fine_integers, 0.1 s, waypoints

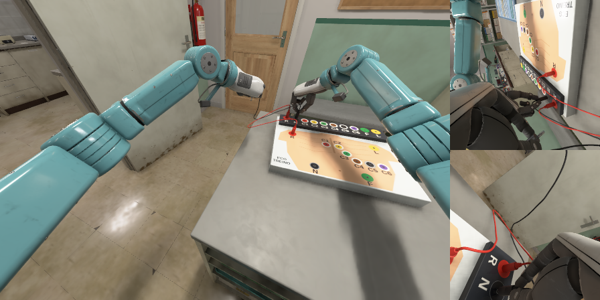R 756 -298 95, 24 -18 -95, 61 80 0, 0, tips 15 38 124, 16 55 125, 6 44 72. L 705 -93 177, 79 -26 -56, 31 95 0, 1, tips 16 -35 124, 16 -57 126, 7 -45 62. Base. Head 0 43. Camera 203 0 388, 73 0 -68, 0 -100 0
75556,-29801,9476,9095,27017,-1442,0,1538,3763,12380,1628,5500,12478,609,4356,7222,70537,-9333,17716,3420,21400,-1772,65,1567,-3531,12427,1611,-5679,12564,685,-4514,6233,0,0,0,7,7512

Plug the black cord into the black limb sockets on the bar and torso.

75359,-30011,7893,9045,26903,-1455,0,1617,4749,12106,1819,4676,12174,612,4366,6656,70616,-9237,17741,3420,21397,-1772,0,1700,-4629,12103,1765,-4587,12154,683,-4512,6216,-14,6,4,30,7495
